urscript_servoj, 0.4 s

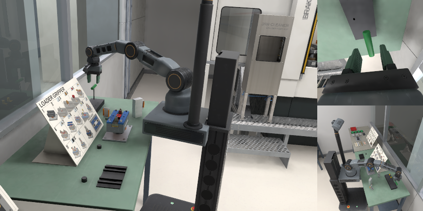R joints 16 64 42 -1 73 -120, 670 -175 1019, 2 -2 -100, 97 25 1, 46. Torso joints 591. Base. Camera -263 1348 1516, 28 -89 -34, -94 -32 6
servoj([0.2757, 1.1101, 0.7342, -0.0141, 1.2726, -2.0922])
rq_move(131)
set_torso([0.591])
set_base([0.000, 0.000, 0.0000])

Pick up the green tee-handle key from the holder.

servoj([0.2740, 1.1326, 0.7969, -0.0181, 1.1761, -2.0879])
rq_move(167)
set_base([0.000, 0.000, 0.0002])
